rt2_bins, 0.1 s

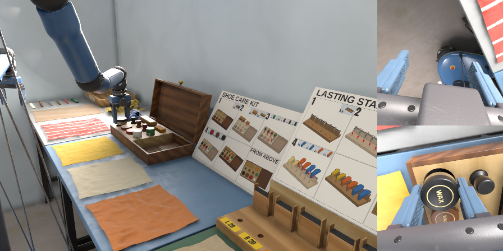R 615 -168 78, 0 -1 -100, 71 -71 0, 52. L 519 339 166, 0 0 -100, 0 -100 0, 94. Base. Camera -808 -805 548, 93 20 -31, 21 -98 0

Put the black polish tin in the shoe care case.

0 128 128 127 128 128 128 126 128 128 128 128 128 128 0 128 128 128
